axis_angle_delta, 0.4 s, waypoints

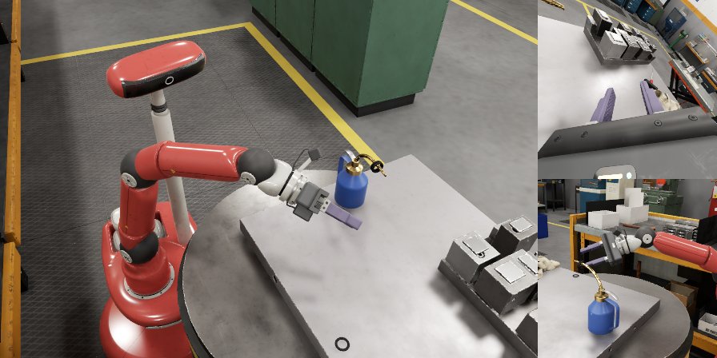R 537 420 1049, 67 66 -35, 65 -29 70, 44. Camera 1022 37 1706, -68 28 -67, 39 92 0

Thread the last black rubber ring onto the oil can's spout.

position: 6.2 -5.4 -4.6; rotation: 0.45 0.71 -0.54 26.0
